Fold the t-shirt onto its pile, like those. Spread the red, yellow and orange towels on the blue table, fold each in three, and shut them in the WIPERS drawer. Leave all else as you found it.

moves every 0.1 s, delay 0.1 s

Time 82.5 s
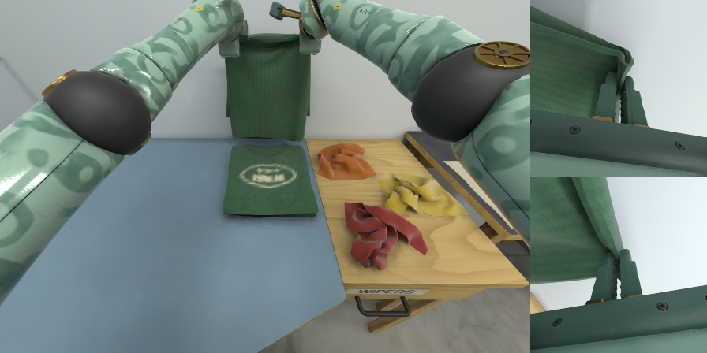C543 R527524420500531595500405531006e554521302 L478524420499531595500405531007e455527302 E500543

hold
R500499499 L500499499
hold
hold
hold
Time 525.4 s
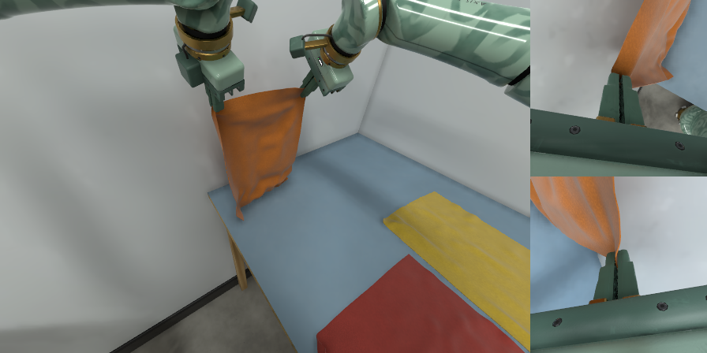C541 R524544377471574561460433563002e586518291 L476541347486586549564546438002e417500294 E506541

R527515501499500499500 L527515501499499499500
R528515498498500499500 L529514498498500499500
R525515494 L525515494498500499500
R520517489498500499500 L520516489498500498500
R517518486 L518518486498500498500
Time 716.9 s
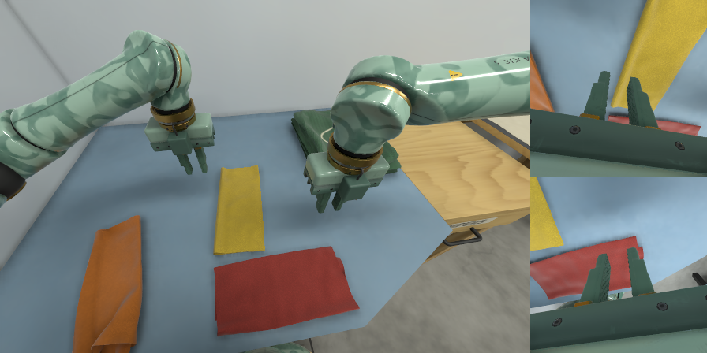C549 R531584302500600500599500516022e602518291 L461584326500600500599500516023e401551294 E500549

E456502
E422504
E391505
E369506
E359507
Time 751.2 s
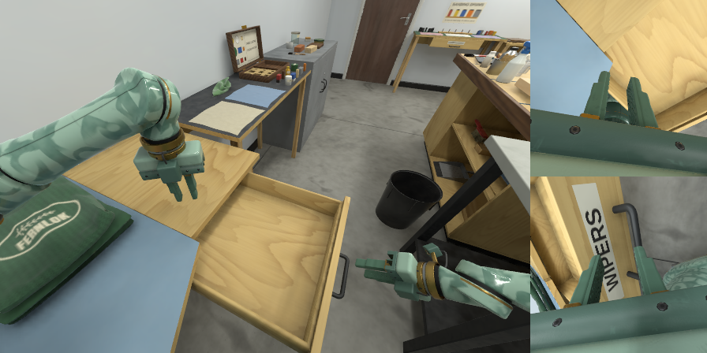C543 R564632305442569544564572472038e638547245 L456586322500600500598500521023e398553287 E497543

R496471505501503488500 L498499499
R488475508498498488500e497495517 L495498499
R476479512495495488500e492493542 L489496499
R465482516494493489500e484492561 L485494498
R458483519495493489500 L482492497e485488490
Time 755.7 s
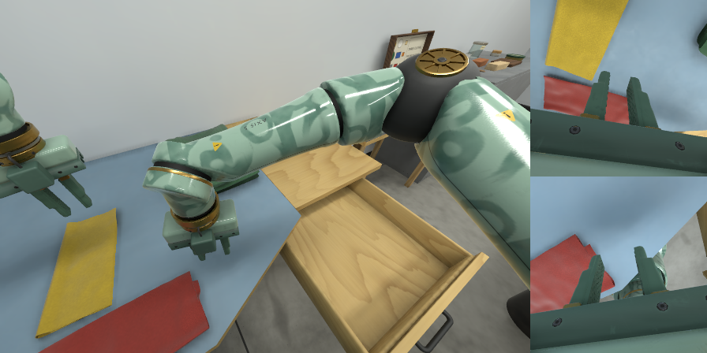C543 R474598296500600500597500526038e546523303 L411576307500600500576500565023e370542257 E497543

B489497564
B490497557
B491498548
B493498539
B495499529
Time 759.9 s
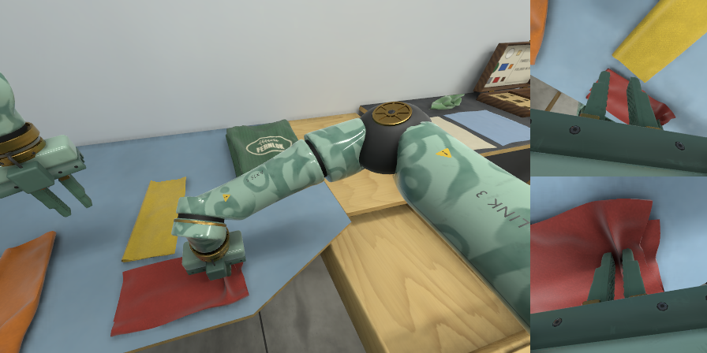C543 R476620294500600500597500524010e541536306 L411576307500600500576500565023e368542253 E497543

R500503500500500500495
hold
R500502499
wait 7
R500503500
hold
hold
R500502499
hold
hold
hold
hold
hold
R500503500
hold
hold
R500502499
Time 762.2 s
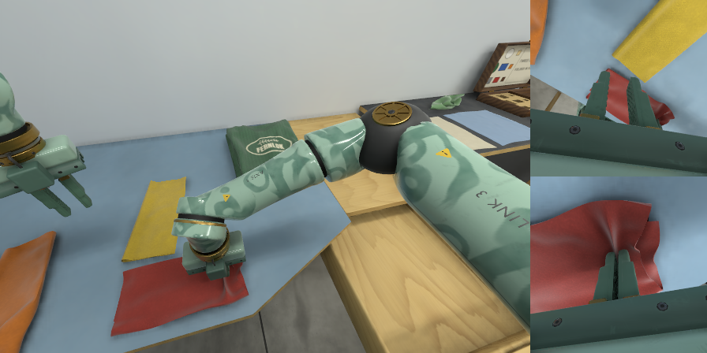C543 R476620294500600500597500524002e541536306 L411576307500600500576500565023e368542253 E497543

hold
hold
hold
hold
R500503500
hold
hold
R500502499
hold
hold
hold
hold
R500503500
hold
hold
R500502499
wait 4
R500503500
hold
hold
R500502499
hold
hold
hold
R500503500
hold
hold
R500502499
hold
hold
R500502499500500500540
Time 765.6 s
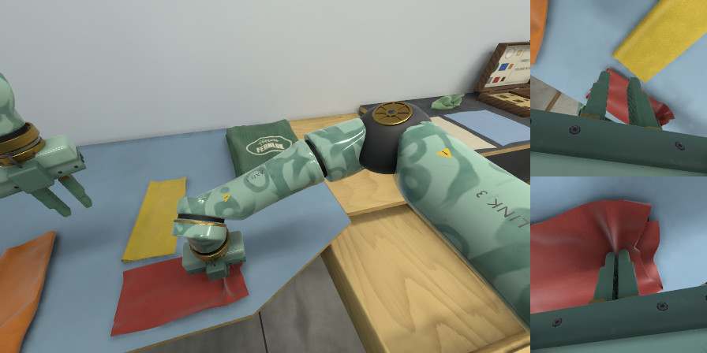C543 R476620294500600500597500524002e541536306 L411576307500600500576500565023e368542253 E497543

hold
hold
R501502500
hold
R501501500
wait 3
R500502500
hold
hold
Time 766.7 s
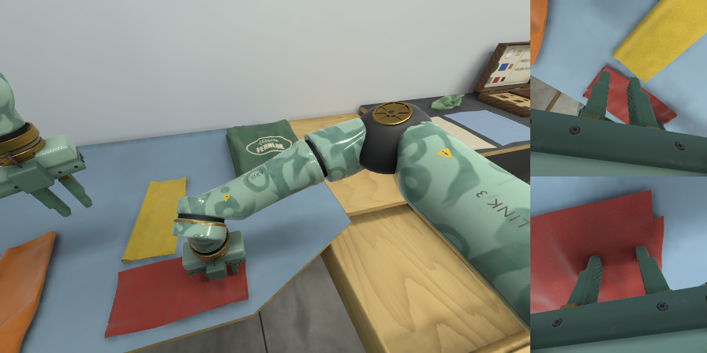C543 R476620294500600500597500524042e541536306 L411576307500600500576500565023e368542253 E497543

R500496500
R499493499
R498490499501499501500
R497489498
R494492498
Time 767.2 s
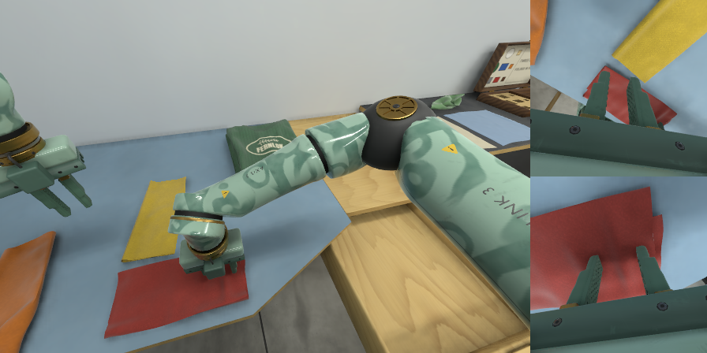C543 R475617294500600501597500525042e542535305 L411576307500600500576500565023e368542253 E497543

R490495497
R485497496
R482498494
R481498494
R481499495
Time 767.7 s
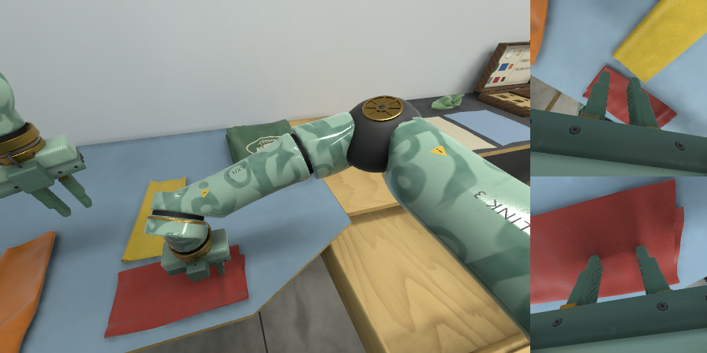C543 R468615292500600500597500525042e536534304 L411576307500600500576500565023e368542253 E497543

R484499495
R488499496
R493500497
hold
hold
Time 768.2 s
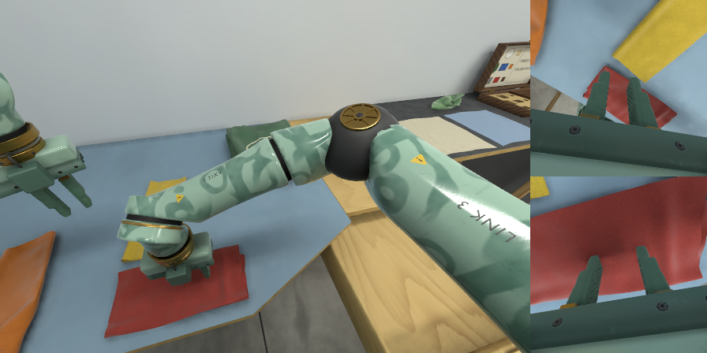C543 R461614290500600500597500525042e529535301 L411576307500600500576500565023e368542253 E497543

hold
R500501500500500500540
R500503500500500500540
R501505500500500500540
R501505500500500500540
R500505500500500500540
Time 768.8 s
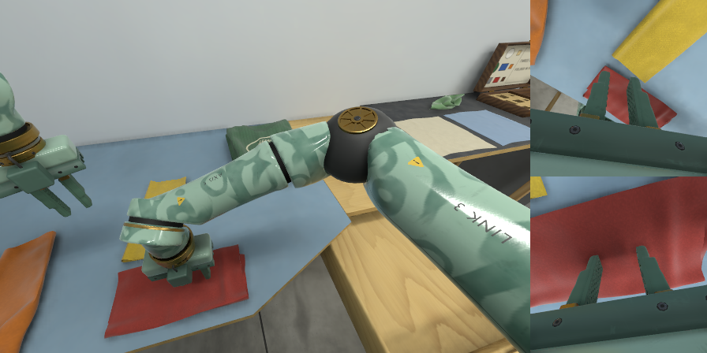C543 R462616290500600500597500525047e529536301 L411576307500600500576500565023e368542253 E497543

R500505499500500500527
R500504500
R501504500
hold
hold
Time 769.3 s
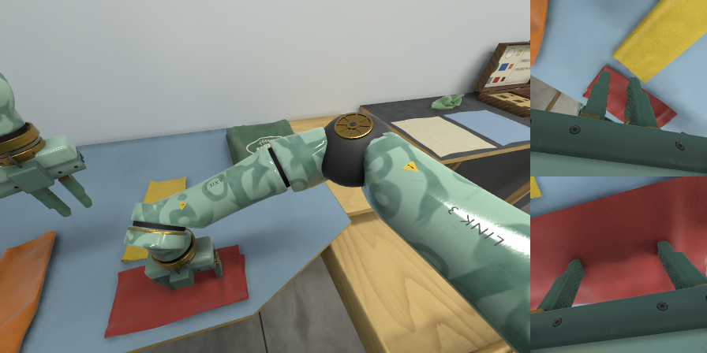C543 R462619290500600500597500525090e529538301 L411576307500600500576500565023e368542253 E497543

hold
R500500500
hold
R500501499
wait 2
R500500500
R500501500
hold
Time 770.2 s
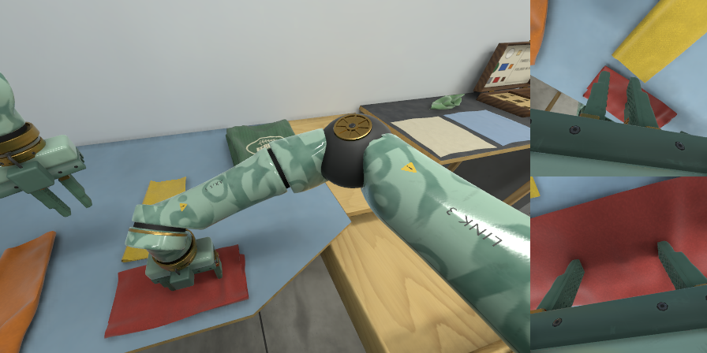C543 R462619290500600500597500525090e529538301 L411576307500600500576500565023e368542253 E497543

hold
hold
R501500500
R501501500
R500502499
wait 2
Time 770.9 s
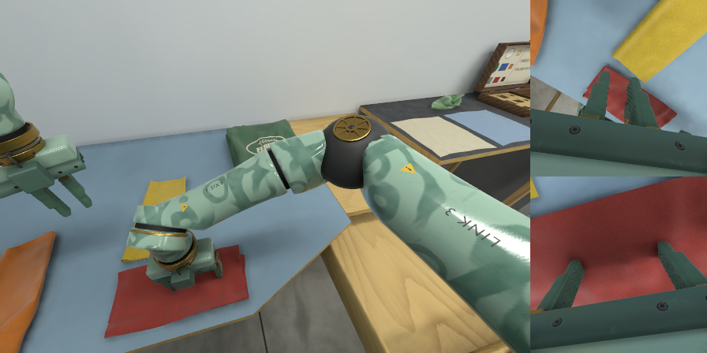C543 R462620290500600500597500525090e528539301 L411576307500600500576500565023e368542253 E497543

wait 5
R502501500
R505501500
R508501501
R511501501500500499500
R514501502
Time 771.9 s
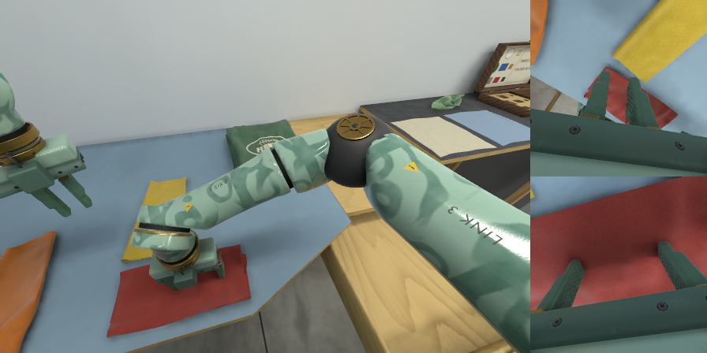C543 R463620290499600500597501525090e530538302 L411576307500600500576500565023e369542253 E497543

R516501502
R517501502
R517501503
R518501503
R517501503
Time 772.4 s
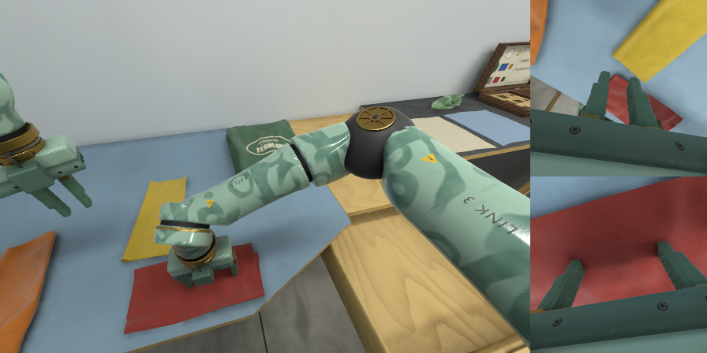C543 R471620292499600500597501525090e537537304 L411576307500600500576500565023e368542253 E497543

R517501503
R517501504
R517501504
R517501504500501499500
R517501504
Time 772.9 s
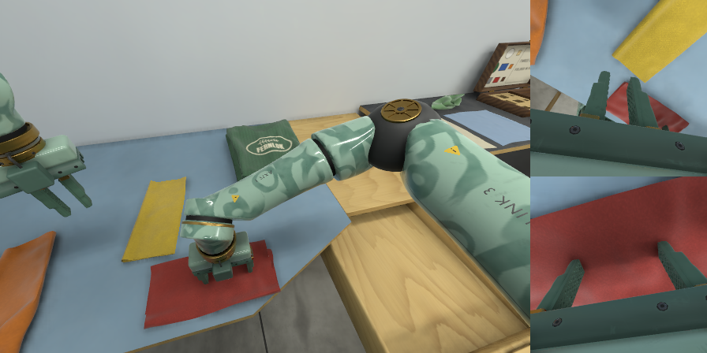C543 R479620294499600500597501525090e545536306 L411576307500600500576500565023e368542253 E497543

R517501504500501499500
R517501505
R517501505500501499500
R516501505
R514501505500501499500
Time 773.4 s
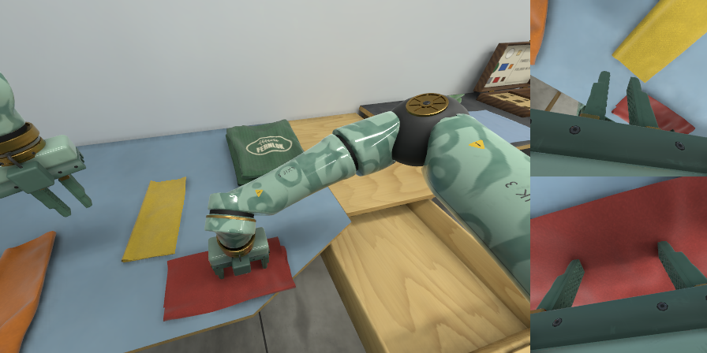C543 R488620297499600500597500523090e553534308 L411576307500600500576500565023e368542253 E497543

R512501505
R509501503500501499500
R506501502
hold
R502501500
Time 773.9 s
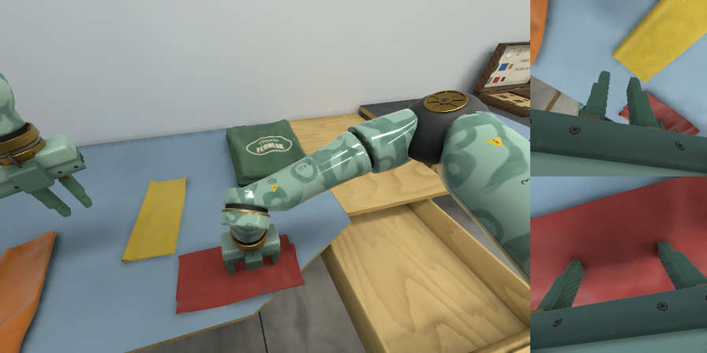C543 R493620299500600500598500522090e558534308 L411576307500600500576500565023e368542253 E497543

hold
hold
R502501500500501499500
R503501501500503499500
R504502502500505500500
R505502503500507500500
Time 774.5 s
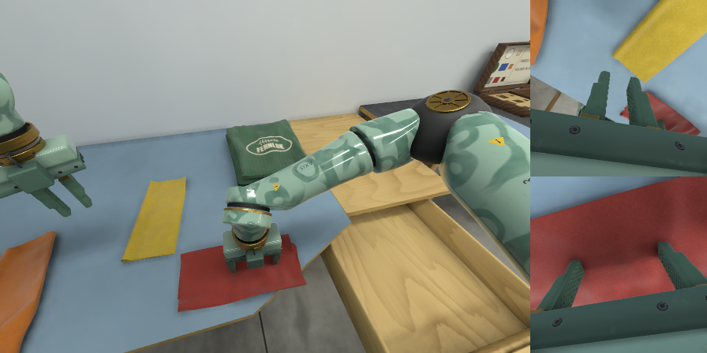C543 R494620299500600500598500519090e559534308 L411576307500600500576500565023e368542253 E497543

R506501504500509499500
R507501505500510499500
R507501505500511500500
R506502504500511500500
R505502503500511499500
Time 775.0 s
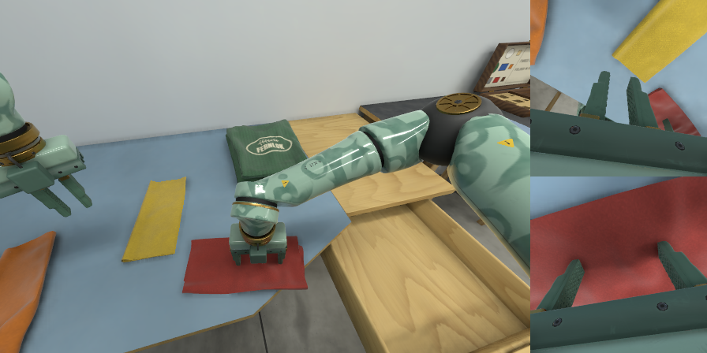C543 R497620302499600500600501501090e562535308 L411576307500600500576500565023e368542253 E497543

R504501503500511499500
R504501502500512500500
R503502501501512500500
R503502501501511499500
R502501501500511499500
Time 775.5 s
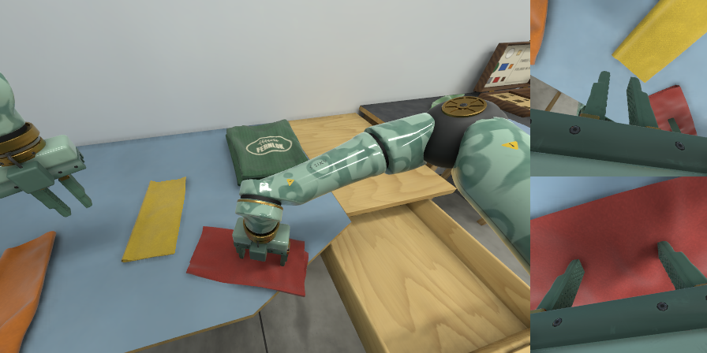C543 R498620303499600500598501481090e565536308 L411576307500600500576500565023e368542253 E497543

R502501501500511500500
R502501501500511500500
R502501500500511499500
R501502500500511499500
R501502500500511500500
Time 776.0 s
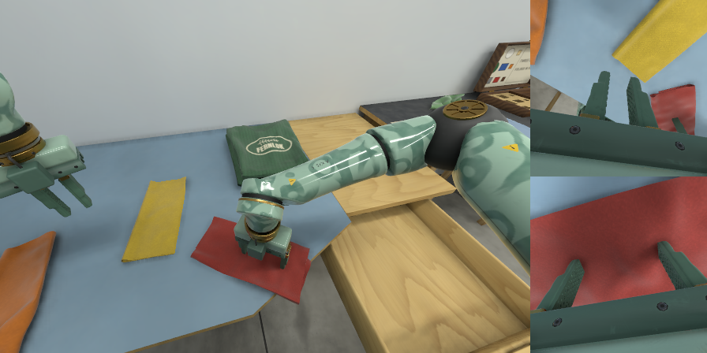C543 R499620304500600500592500462090e566537308 L411576307500600500576500565023e368542253 E497543

R502501500500512500500
R502501500500512500500
R501502499500511500500
R501502499500511499500
R501501498500511499500
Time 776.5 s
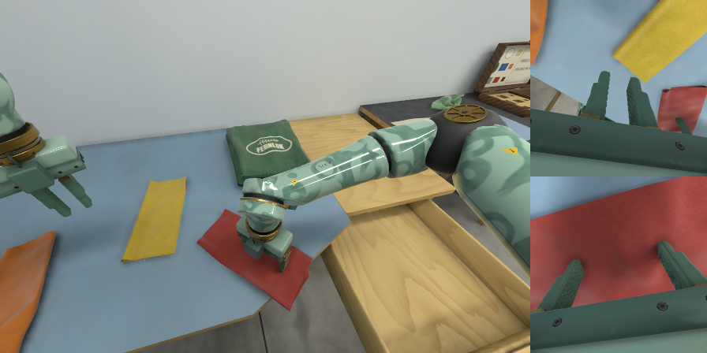C543 R499620304499600500583501444090e567539308 L411576307500600500576500565023e368542253 E497543

R501501497500511500500
R502501497500512500500
R502502496500511500500
R501502496500510500500
R501501496500508500500
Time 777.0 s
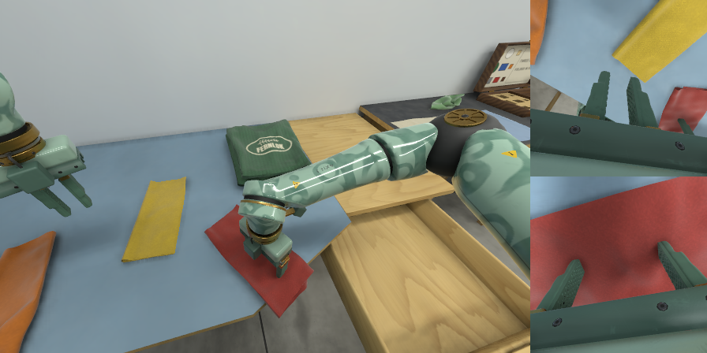C543 R500620303500600500570501428090e568540308 L411576307500600500576500565023e368542253 E497543

R501501497500506500500
R501501498500504500500
hold
hold
R500496500500500500490
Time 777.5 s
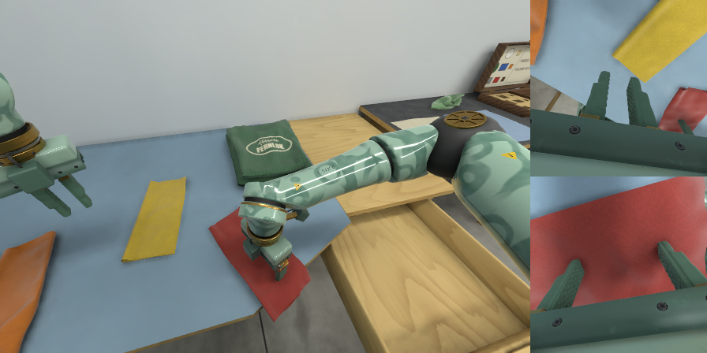C543 R500620302500600500564501423090e568541308 L411576307500600500576500565023e368542253 E497543

R500491499
R500485499
R500481500501499501500
R500478503504495503500
R500477506506492505500
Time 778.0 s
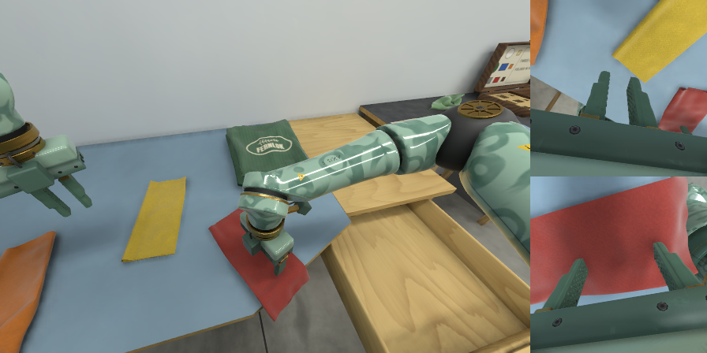C543 R500613302498600502565502424080e569537308 L411576307500600500576500565023e368542253 E497543

R500480508506491506500
R500483510505492506500
R500487510504494504500
R500491507503495503500
R500495504
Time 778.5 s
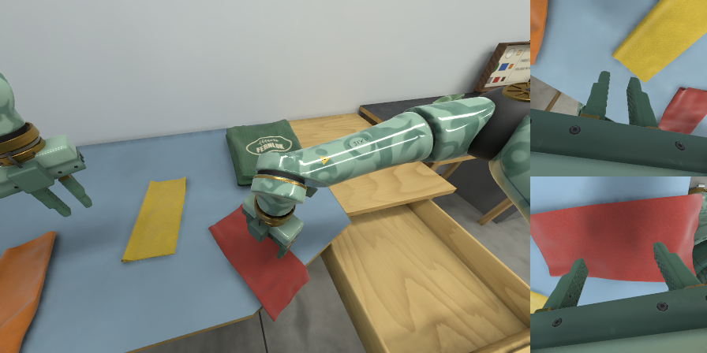C543 R500604307488599511574516435080e576531306 L411576307500600500576500565023e368542253 E497543

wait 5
R500500499
hold
hold
B500500499
B499503493
B496508482
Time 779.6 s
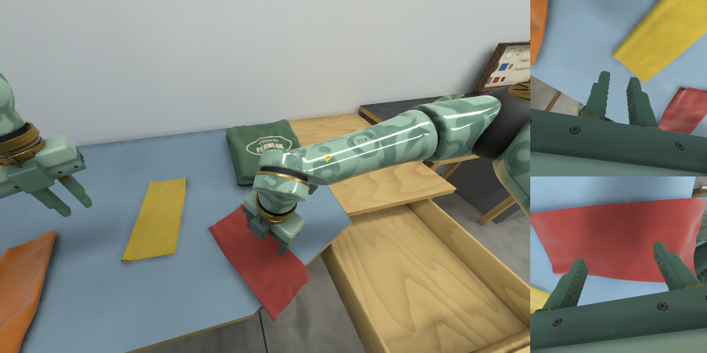C543 R500603308487599511575517436080e577531306 L411576307500600500576500565023e368542253 E497543

B494513469
B492519457
B490524446
R500500499 B489527438
B488530431
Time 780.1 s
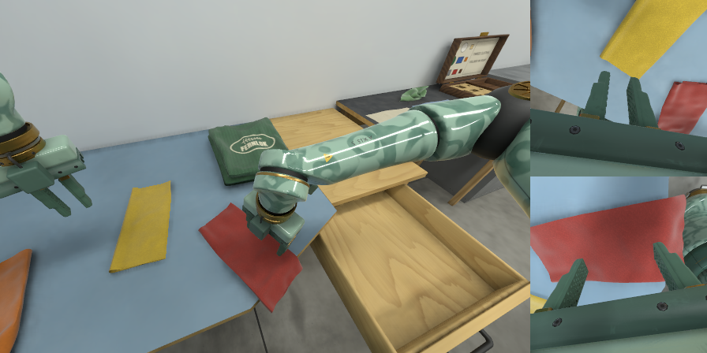C543 R500603308487599511575517436080e577531306 L411576307500600500576500565023e368542253 E497543

B487533426
B487534424
B487533425
B487532427
B488529433
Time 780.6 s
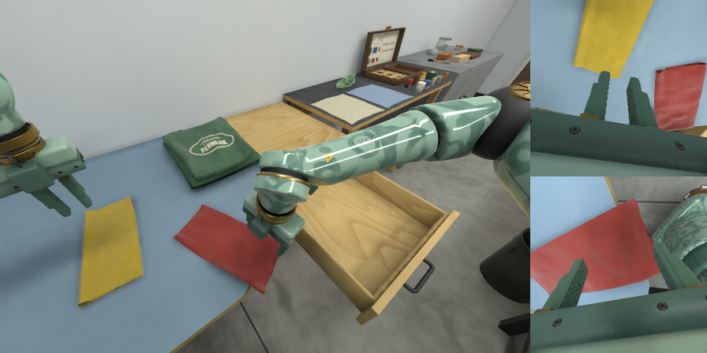C543 R500603307487599511575517436080e577531306 L411576307500600500576500565023e369542253 E497543

B489526441
B491522450
B493517461
B495511474
B497505487
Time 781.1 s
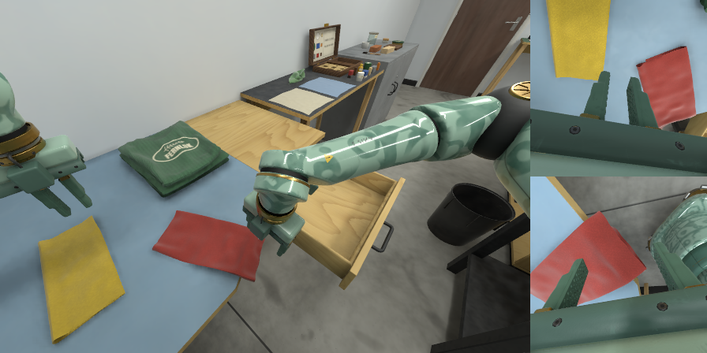C543 R500603307487599511575517436080e577531306 L411576307500600500576500565023e369542253 E497543

hold
hold
hold
R502500499501499502500
R504500497503497505500
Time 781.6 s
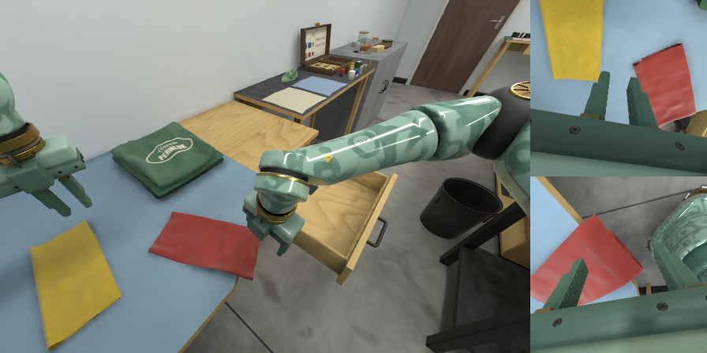C543 R500603307487599511575517436080e577531306 L411576307500600500576500565023e368542253 E497543

R507501496504495507500
R508501495505494509500
R508502494506492511500
R508503494507492513500
R507503495507492513500
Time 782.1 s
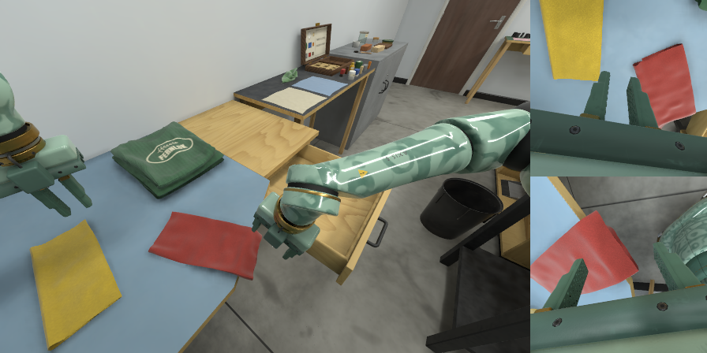C543 R503604306472594517577533446080e589535303 L411576307500600500576500565023e368542253 E497543

R506503496507491513500
R504504496507491513500
R503505496507492513500
R502505497507492513500
R502505498507492513500e524517480
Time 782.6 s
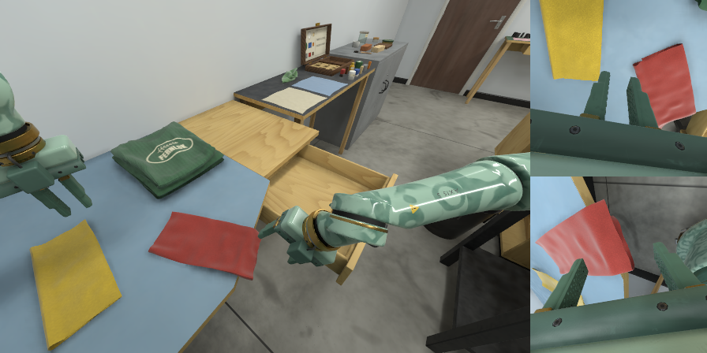C543 R506606304447582523573558464080e606545294 L411576307500600500576500565023e368542253 E497543

R501505499507492514500e520516480
R499506499506493514500
R497507499505495515500
R496507500505496516500e514531477
R495508500505496515500e510531479
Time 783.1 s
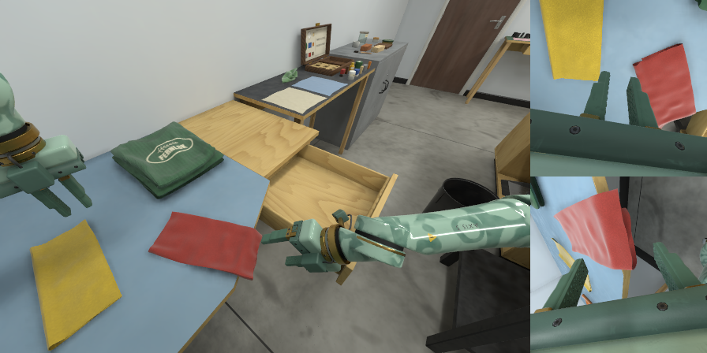C543 R506609304425562523559578481080e617555284 L411576307500600500576500565023e368542253 E497543

R495508501504496513500e505526483
R496506501503497510500e502519488
R497504501502498507500e501514492
R498502500501499504500e500508496
hold
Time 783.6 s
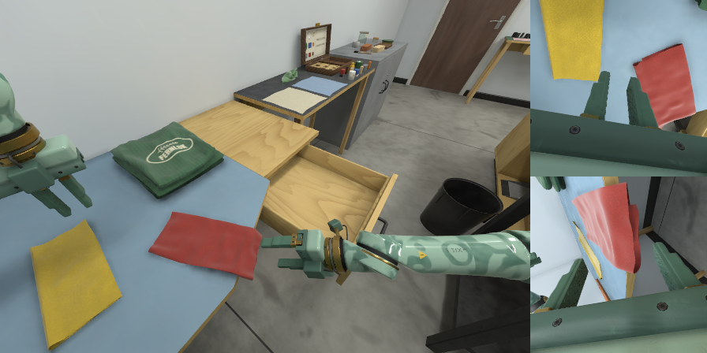C543 R504613304413544522542590489080e619567276 L411576307500600500576500565023e368542253 E497543

hold
hold
R497502501
R494504502500500501500
R492506502501500502500
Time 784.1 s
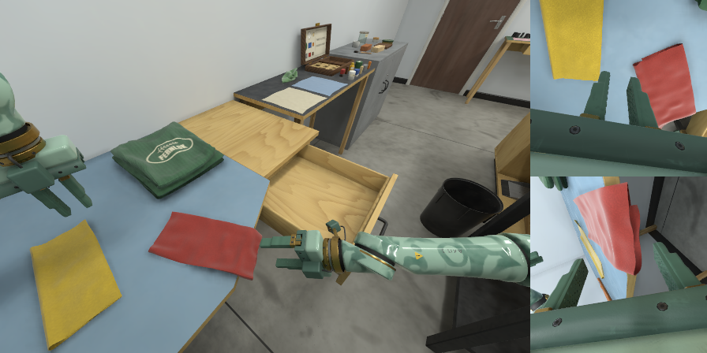C543 R503614305412542521541591490080e619569276 L411576307500600500576500565023e368542253 E497543

R490507503501500502500e492519497
R487508503501500502500e490522497
R485508504501500502500e488521499
R484507505501500502500e486520500
R484506504
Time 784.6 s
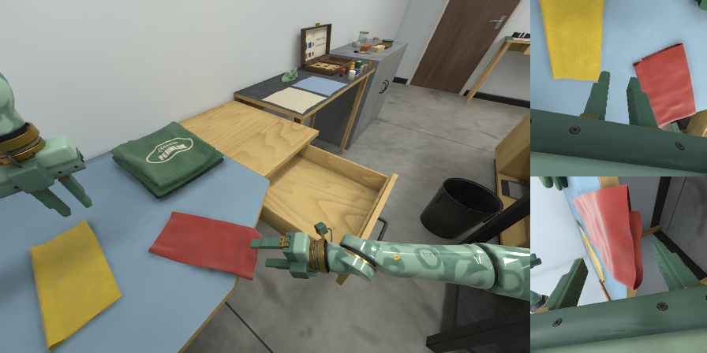C543 R496618307410538522537592491080e614578276 L411576307500600500576500565023e368542253 E497543

R485505503
R486504503e487516499
R489502503
R492502502
hold
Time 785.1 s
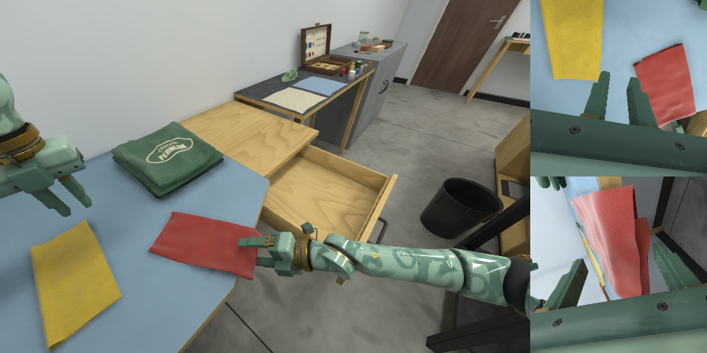C543 R489620309410538522537593491080e607585277 L411576307500600500576500565023e368542253 E497543

hold
hold
hold
R499499500500500500490
R498499500
R497500500
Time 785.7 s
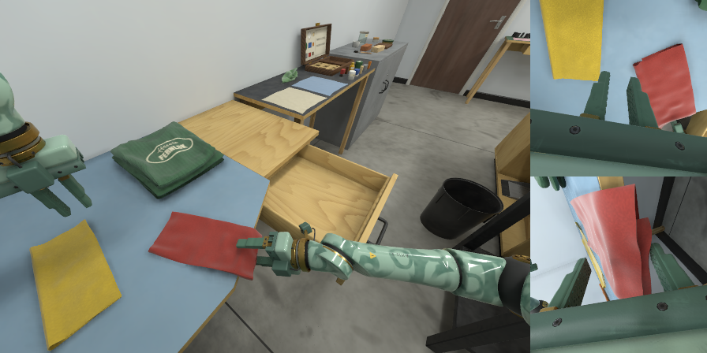C543 R488620309410538522537593491070e606586277 L411576307500600500576500565023e368542253 E497543

R497500500
hold
hold
hold
R500499500500500500464
hold
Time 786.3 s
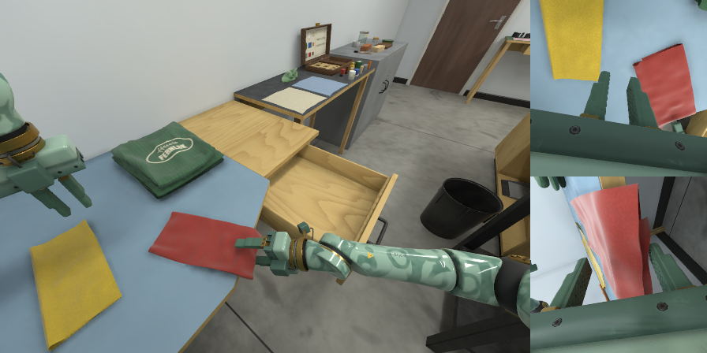C543 R487621309410538522537593491070e605587277 L411576307500600500576500565023e368542253 E497543

hold
hold
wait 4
R502499499500500500490
R504499498500500500490
R503498499500500501490
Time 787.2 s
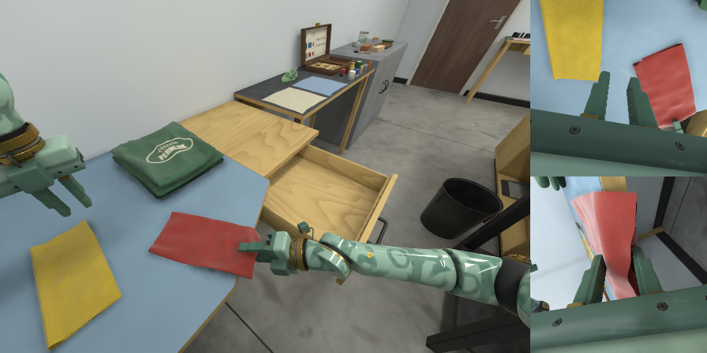C543 R487621309410538522537593491024e605587277 L411576307500600500576500565023e368542253 E497543

R501499499500500501490
R500500500500500500493
R500500500500500500493
hold
hold
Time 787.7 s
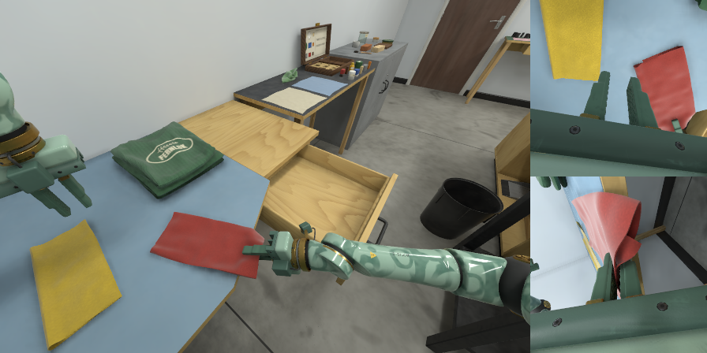C543 R488620309410537522536593491006e606586277 L411576307500600500576500565023e368542253 E497543

hold
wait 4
R501499500
R502496499500501499500
R502492499500501498500
R502489499500500497500
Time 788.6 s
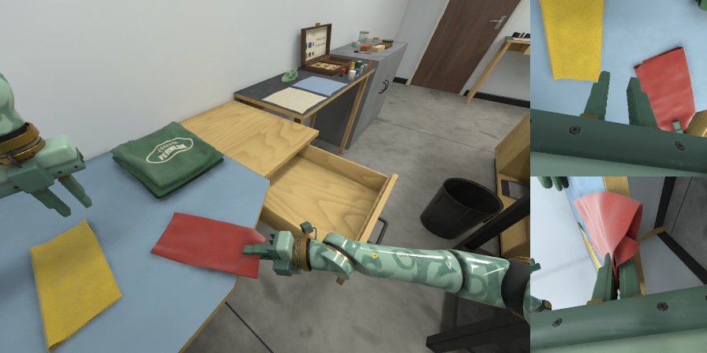C543 R488619308410538523536593491005e606586276 L411576306500600500576500565023e368542253 E497543

R500486500499500496495
R498484500499500495500
R497485500499500495500
R496487501499500496500
R496490501499500497500
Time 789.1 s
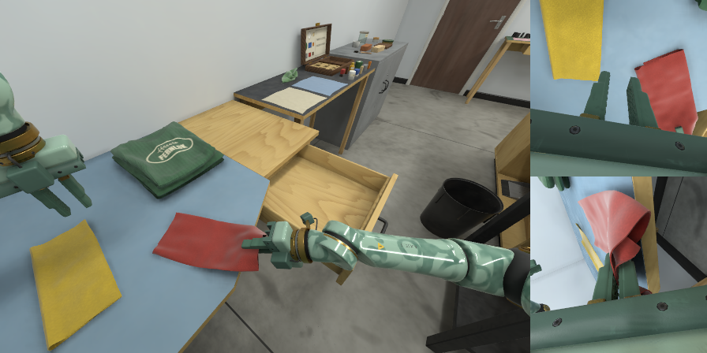C543 R488611309413545522544589489004e606583279 L411576307500600500576500565023e368542253 E497543

R496492501500500498500
hold
R499498500500500499500
hold
hold
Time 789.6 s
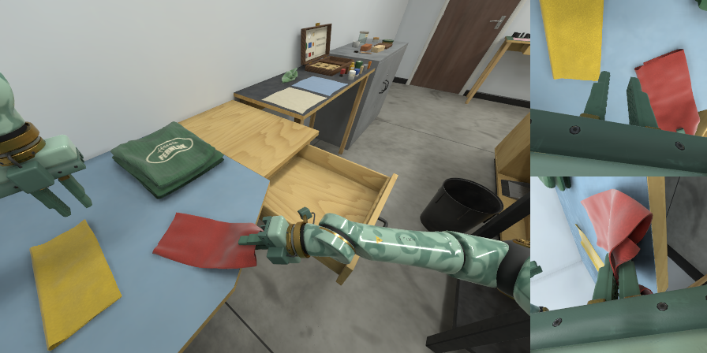C543 R486609309415548522546588489004e604582282 L411576307500600500576500565023e368542253 E497543

hold
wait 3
R499495500499500498500
R497491501499500495500e495488513
R495485501498499492500
R493481502497500490500
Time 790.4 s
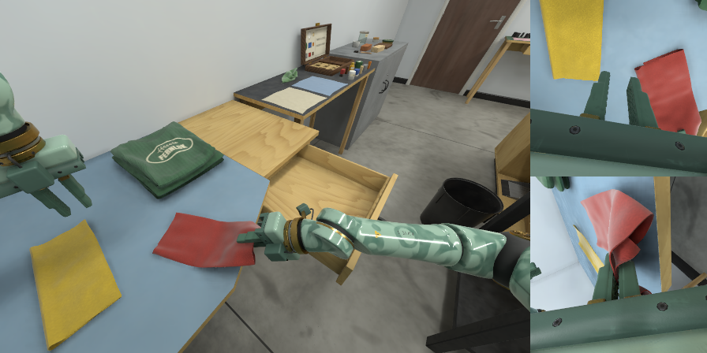C543 R486606309417552521550586488004e603580284 L411576307500600500576500565023e368542253 E497543

R492478502497500488500
R491476502497500487500
R491475503497500486500
R490475503496500486500
R489474502496500486500
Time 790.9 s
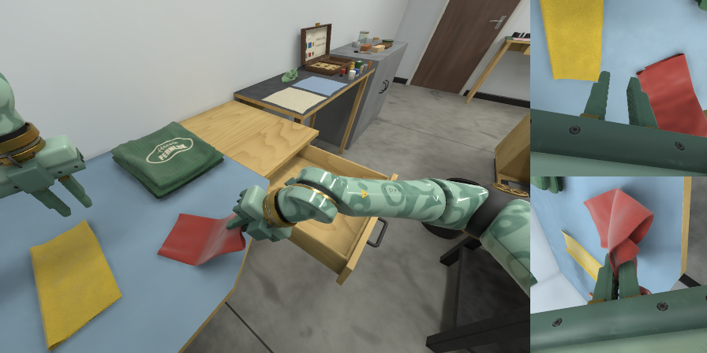C543 R481594311431570517568571483004e592566298 L411576307500600500576500565023e368542253 E497543

R489474503497500486500e468459519
R489475503497500486500e468458515
R489475503497500486500
R489474503497500487500
R490474502497500487500
